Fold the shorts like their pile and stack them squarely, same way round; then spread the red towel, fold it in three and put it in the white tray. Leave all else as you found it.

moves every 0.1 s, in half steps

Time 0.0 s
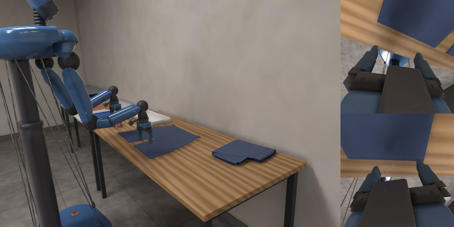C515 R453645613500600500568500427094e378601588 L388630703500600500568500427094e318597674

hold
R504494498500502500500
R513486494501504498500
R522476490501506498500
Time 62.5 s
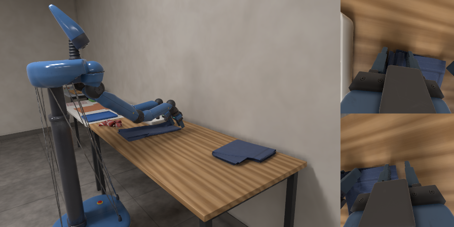C515 R516657724534588533551512415038e437612650 L496661759543588519552493415049e396613720

R491526511 L496504502
R492524509 L500506500500500500497
R494524506 L500508500
R498518503 L500508500
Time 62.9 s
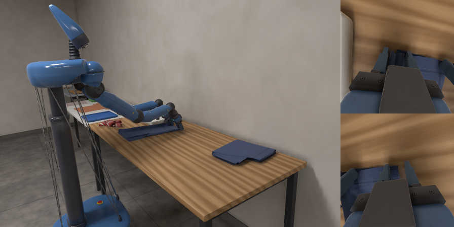C515 R515662725535588533551512415038e437612651 L496662759543588519552493415044e396613720

R499512502 L498508499
L498508499
hold
hold
R500506500500500500496 L500506500500500500496
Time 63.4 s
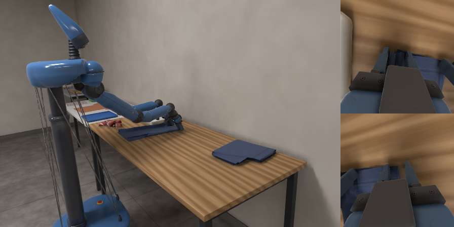C515 R515663726535587534551512415038e437611651 L496663759544588519552493415044e396613720

hold
L500508500
hold
hold
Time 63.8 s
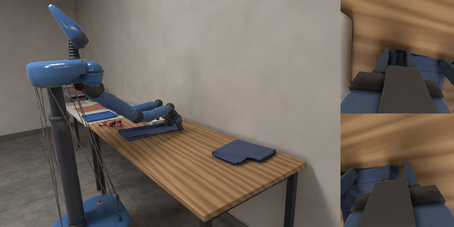C515 R515663726535587534551512415034e437612651 L496663759544588519551492415040e395613720

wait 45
R500504500499500502496 L499508502501500503494
L500508500499500502500
R499506502500500500492 L502508497497500501490
R498506503 L503508495
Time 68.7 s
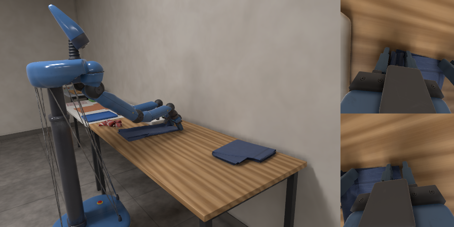C515 R515663726535587534551513415026e437612651 L496663759545588518551491415037e396613720

R499504502499500502496 L500508496498500499490
R499506502501500503500 L499508497
R499506502502500501496 L501508498497500501492
R498504503 L502508497497500501500
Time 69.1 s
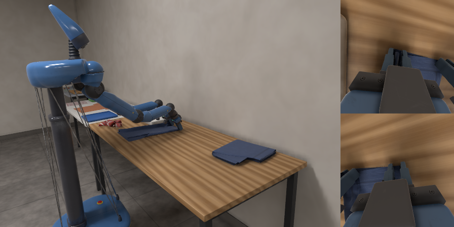C515 R514663727534587536551514415019e437612651 L497663757546587516551489415019e396613720

R499506502499500502496 L501508498497498501495
R498506503 L502508497
R499506502499500502493 L502508497498500499492
R498506503500500500493 L501508494498500499493
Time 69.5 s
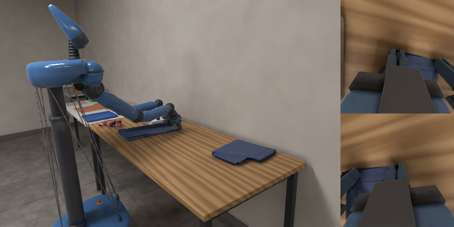C515 R514663728533587536551515415008e437611652 L498663756547587515551487415009e396613720

R499508502500500500500 L501508498497500501500
R497508501 L502508497496500500500
R496508502 L502508497
R498508503499500502500
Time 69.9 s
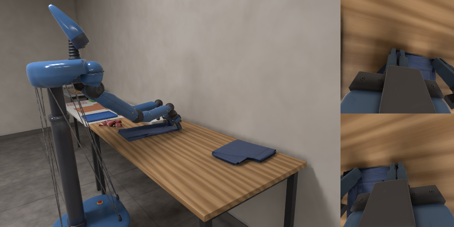C515 R513663728534587536551515415007e436611652 L498663756548587513551485416009e396613720

L501508498500500500495
L501508498500500500495
L501508498499500502495
hold
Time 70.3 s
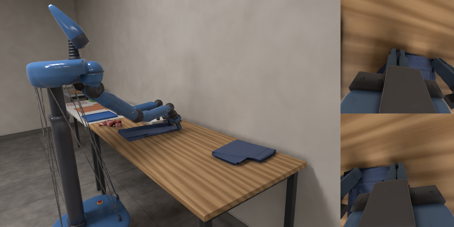C515 R513663729534587536551516415007e436611652 L498663756548587513551485416008e396613720

hold
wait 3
R500500500500500500500 L498502499500500500500
R500494500501500498500 L497494498501500498500
R498482499502500497500 L498484496502500497500
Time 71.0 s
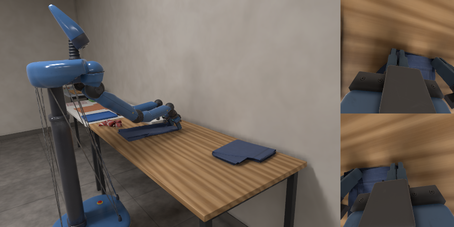C515 R513662729534587536551516415007e436612651 L498662756548587513551485415008e395614720

R497470498503500495495 L496472495503498495500
R497464498505502491500 L491464495505498491500
R495464497506502490500 L490464494506498490500
R491464495506502490500 L489464491506498490500
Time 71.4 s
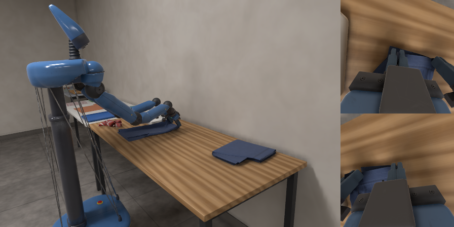C515 R513655728539583539551516416004e433616649 L496655755553583517551484416008e391619718

R491464492506502490500 L489464491506498490500
R490464490506502490500 L487464490506498490500
R486462488506502490500 L485462489506498490500
R485462487506502490500 L485462489505498491500
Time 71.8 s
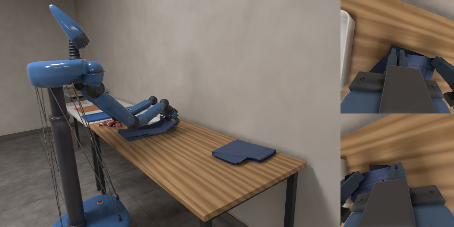C515 R510647726546578542551516416004e428622646 L494647752559578521551484415008e386624715

R486464485505502491500 L484464491505498491500
R487472486504502493500 L486472492504498493500
R492482491503502495500 L491482492503498495500
R496492495
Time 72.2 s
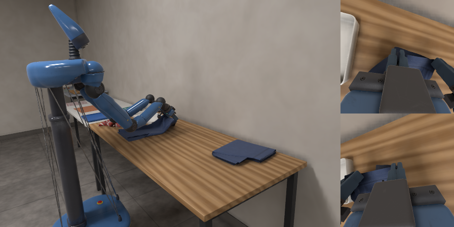C515 R507641723551574544551516415004e425625643 L491641750563574524551484416008e383627713

L498496499
hold
L499500502
hold
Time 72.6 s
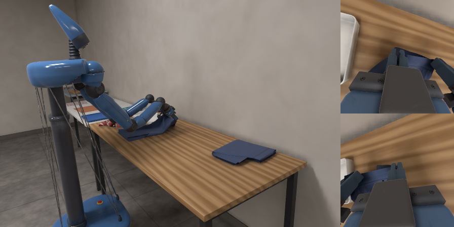C515 R507640723551574544551516415004e425625643 L491640750563573525551484416008e383627713

hold
hold
R504506500499498502500 L503508502501500503500
R509516501498498503500 L508516502500502504500
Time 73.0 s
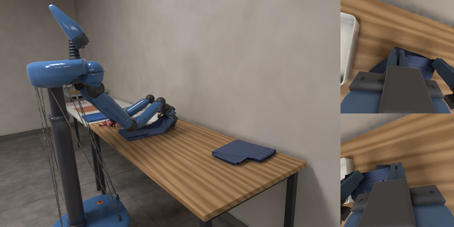C515 R507642723550574545552516416004e425625643 L491642750562574524551485415008e383626713

R513528501494500506500 L512526503498502508500
R517536503493500508500 L515532506497500510500
R517538503495498509500 L517536507496500511500
R515540502494498510500 L517536507496502511500
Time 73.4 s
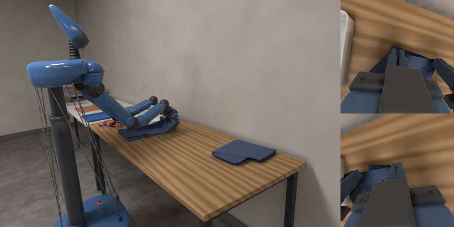C515 R511650724544579542551516416004e429622645 L495649752557579522551486415008e387623714

R517540503492498509500 L515536506497502512500
R517540503492498509500 L515536506499502513500
R515540502490498510500 L515534506498502515500
R515538502488498509500 L514534508498500515500
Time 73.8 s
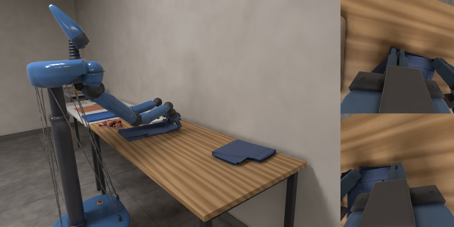C515 R514659726537585537552515416004e434616648 L499657753549585519551490415008e394617716

R512530500490500506500 L510528506499500513500
R508522498493500505500 L504518505501500510510
R504512498 L494508506505500507500
L488504509508500507522
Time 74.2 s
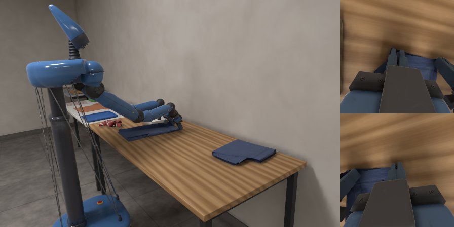C515 R516662726534587535552513415004e437611651 L499661754543588520552495414012e398611717

L488504514510500506500
L490502513512500507515
L492502509512500507500
L495502509510500506500
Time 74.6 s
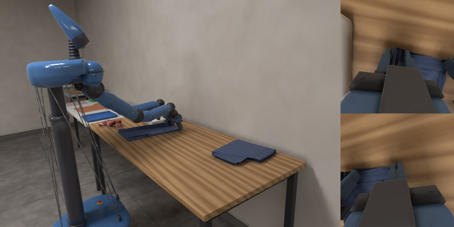C515 R516662726534587534551513415004e437611651 L497661757539588528552504414034e398612717

L492504514508500507500
L489502519506500506497
L486504524503500502509
L485504526
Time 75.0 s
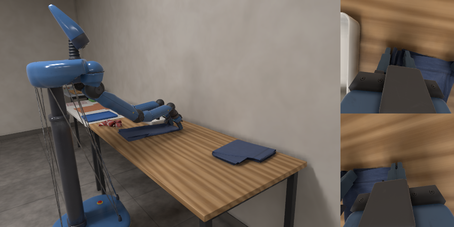C515 R516662726534587534551513415004e437611651 L495661761537588531551508415034e398612717

L485504526
L486504524500498500490
L486504524
L487502523
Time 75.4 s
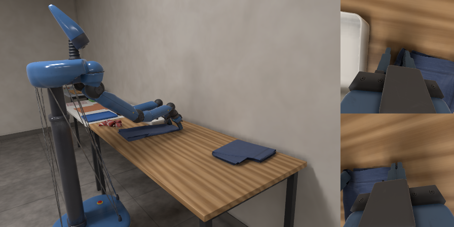C515 R516662726534587534551513415004e437611651 L491662766536588531552508415034e395614719

L487500523
L487498523
L488494521500500500509
L490486517
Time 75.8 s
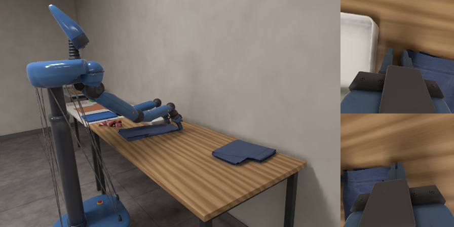C515 R516662726534587534551513415004e437611651 L488661771537588531552508415024e394615721

L494474510497500498500
R499506497498500499512 L497466505495502497500
R500504496 L499472502495500497500
R500500496498500499520 L501480498495500497500
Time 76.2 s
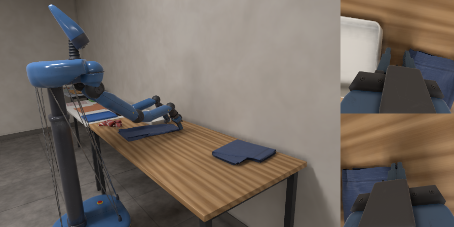C515 R516662725535587534551512415004e437611651 L488655772539588528552504415033e393615723

R503496495 L499482497497500498500
R503494495498500499528 L499480495497500498500
R502490497498500499500 L499480495497500498500
R499488497498500499500 L497482498497500498500
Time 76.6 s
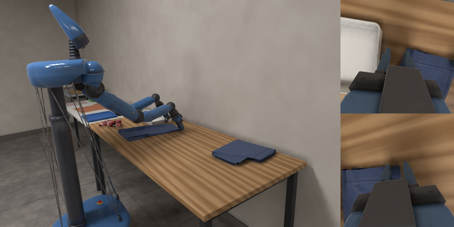C515 R517660724535588533551511415032e437612651 L488651771540588525552501414033e393615723

R499480497497500498500 L492484498
R498470496 L486486496
R496456495497500498500 L479482497
R492450493495500497500 L474478497
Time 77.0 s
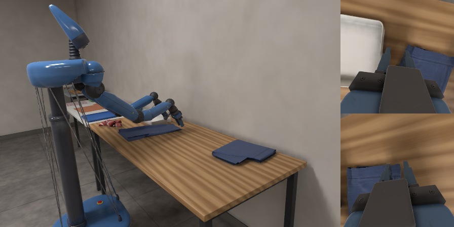C515 R516653723537588530552508415032e437612651 L484647770540588525552500414033e391617723

R486450492495500497500 L474474497
R478454490493500496500 L472474496
R468456488493500496500 L472476496
R459460490495500497500 L474476497
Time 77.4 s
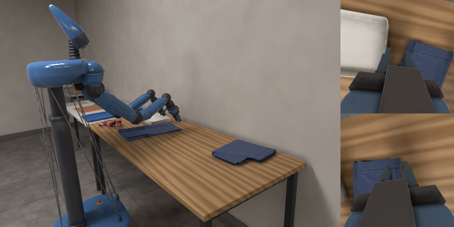C515 R510642721539588526552503415032e434614651 L478641769540588525552500414033e388620723

R461470491495500497500 L478480499
R469478494 L483486497
R481490496 L491492499
hold
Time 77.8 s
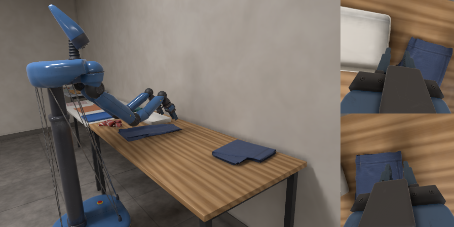C515 R504639720540588525552500415032e430617651 L475639769540588525552500414033e386621723

hold
hold
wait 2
R501498498
R501498498
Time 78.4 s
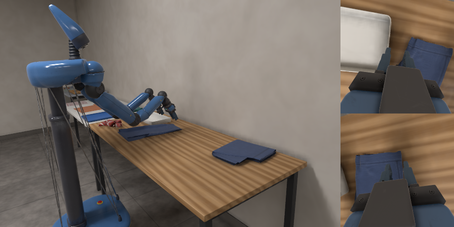C515 R505639720540588525552500415032e430617651 L475639769540588525552500414033e386621723

hold
hold
R498496499 L500496500
R498488499e501488503 L500488500e500490500
R500478500e501476503 L498478499e500478500
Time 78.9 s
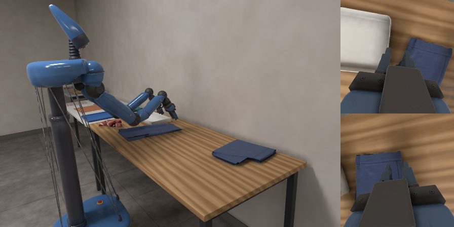C515 R505638720540588525552500415032e430616651 L475638769540588525552500414033e386620723

R500466500e500464500 L498468499e500466500
R498458499e500458500 L498460499e500460500
R498450499e501454503 L500450500e502454501
R500448500e502454504 L500446500e503454502
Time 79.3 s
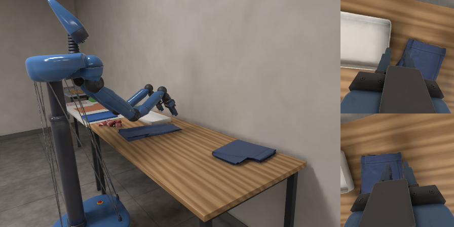C515 R505628720540588525552500414032e431607651 L475629769540588525552500414033e386611723

R500452500e502456504 L500452500e502456501
R500456500e502458501 L498456499e502458501
R500460500e500460500 L498460499e500460500
R498460499e500460500 L501460498e500460500
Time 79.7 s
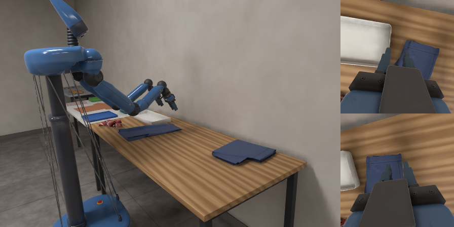C515 R505618720540588525552500415032e431597651 L475618769540588525552500414033e387602723

R498460499e500460500 L500458500e500460500
R500462500e500460500 L500460500e500460500
R500462500e500458500 L500462500e500460500
R500460500e500458500 L498460499e500460500
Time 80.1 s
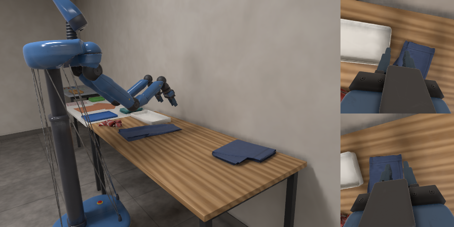C515 R505609720540588525552500415032e431588651 L475610769540588525552500414033e387593723

R500456500e502458501 L498456499e500458500
R498458499e500458500 L500458500e500460500
R499458497e500458500 L500460500e500458500
R498456499e500458500 L498456499e500458500
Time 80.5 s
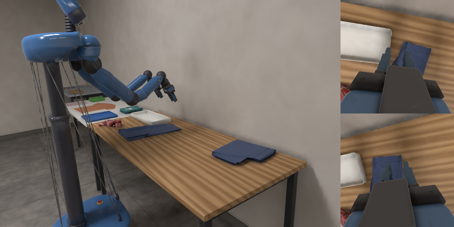C515 R505600720540588525552500415032e431579651 L475600769540588525552500414033e387583723

R500456500e501456503 L498456499e500458500
R500460500e500458500 L500460500e500458500
R500468500e498460499 L500468500e498460499
R500480500e498470499 L500478500e497470498
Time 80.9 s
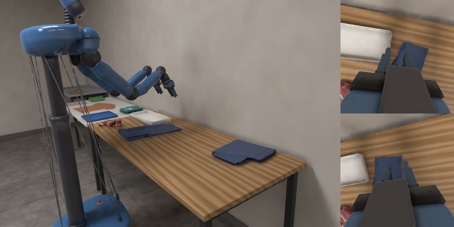C515 R505592720540588525552500415032e431570651 L475592769540588525552500414033e387574723

R498490499 L500490500
hold
L500498500
R502496501
